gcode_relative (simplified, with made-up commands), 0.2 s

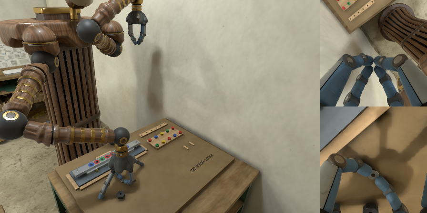R 608 -238 25, 0 0 -100, 100 -7 0, 16, tips 0 -18 162, 141 0 162, 0 18 162, -141 0 162. L 289 252 622, 0 0 -100, 0 -100 0, 10, tips 0 14 179, 14 0 178, 0 -15 179, -14 0 178. Base. Camera 1169 -782 867, -49 74 -46, 82 57 4

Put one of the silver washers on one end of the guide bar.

T1 G91 G1 X-0.3 Y0.2 Z4.5 A0.0 B0.0 C0.0 S1.4
T1 M100 (index) -6.4 0.0 4.8
T1 M100 (ring) 4.9 0.0 4.1
T2 G91 G1 X0.0 Y0.0 Z0.0 A0.0 B0.0 C0.0 S9.8
